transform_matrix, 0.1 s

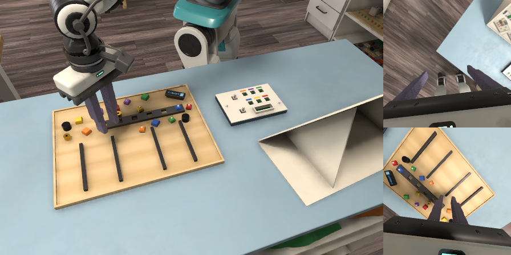R 7 -731 78, 0 1 -100, -16 -99 -1, 25. L 441 0 234, 0 0 -100, 0 -100 0, 128. Base. Camera 342 -1037 552, -25 60 -76, 91 41 3
right matrix: 0.987 -0.162 0.004 0.007 -0.162 -0.987 0.005 -0.731 0.003 -0.006 -1.000 0.078; gripper: 0.025
left matrix: 1.000 0.001 0.000 0.441 0.001 -1.000 -0.001 0.000 0.000 0.001 -1.000 0.234; gripper: 0.128
base: 0.000 0.000 0.000

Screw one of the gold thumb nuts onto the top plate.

right matrix: 0.961 -0.276 0.000 -0.041 -0.276 -0.961 -0.001 -0.751 0.001 0.001 -1.000 0.074
left matrix: 1.000 0.001 0.000 0.441 0.001 -1.000 0.000 0.000 0.000 0.000 -1.000 0.234
